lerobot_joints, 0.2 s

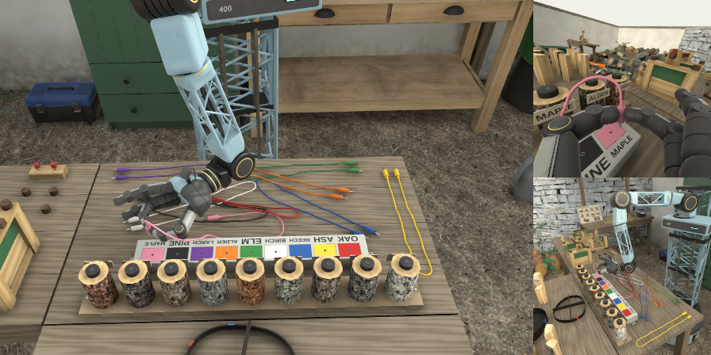R joints 29 79 13 110 37 -95 80, 654 -372 918, 46 -87 -16, -88 -47 7, 4, tips 0 -16 157, 30 95 176, 0 11 160, -30 94 177. Torso joints 717. Camera 1418 -291 1751, -70 19 -69, 28 96 -1
{"j1.pos": 29.0, "j2.pos": 78.8, "j3.pos": 13.2, "j4.pos": 109.6, "j5.pos": 37.1, "j6.pos": -94.9, "j7.pos": 80.3, "grip.pos": 2, "thumb_x.pos": 0.0, "thumb_y.pos": -15.8, "thumb_z.pos": 157.1, "index_x.pos": 30.3, "index_y.pos": 95.0, "index_z.pos": 176.0, "middle_x.pos": 0.0, "middle_y.pos": 11.2, "middle_z.pos": 159.8, "ring_x.pos": -30.3, "ring_y.pos": 94.5, "ring_z.pos": 176.7, "t1.pos": 716.9}

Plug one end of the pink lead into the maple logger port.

{"j1.pos": 28.7, "j2.pos": 82.0, "j3.pos": 13.3, "j4.pos": 105.1, "j5.pos": 35.8, "j6.pos": -96.6, "j7.pos": 83.4, "grip.pos": 0, "thumb_x.pos": 0.0, "thumb_y.pos": 4.2, "thumb_z.pos": 144.1, "index_x.pos": 30.3, "index_y.pos": 94.7, "index_z.pos": 176.1, "middle_x.pos": 0.0, "middle_y.pos": -20.8, "middle_z.pos": 135.8, "ring_x.pos": -30.3, "ring_y.pos": 94.4, "ring_z.pos": 176.7, "t1.pos": 717.0}
